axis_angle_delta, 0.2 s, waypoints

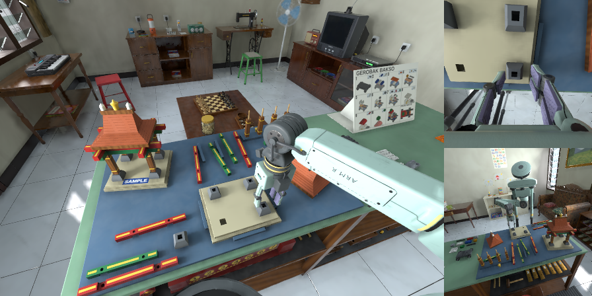R 546 -156 87, 0 0 -100, 27 -96 0, 48. Base. Camera 240 -4 567, 75 -4 -66, -6 -100 0

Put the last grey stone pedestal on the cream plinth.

position: 0.0 0.0 0.0
base: 0.1 -2.2 1.7
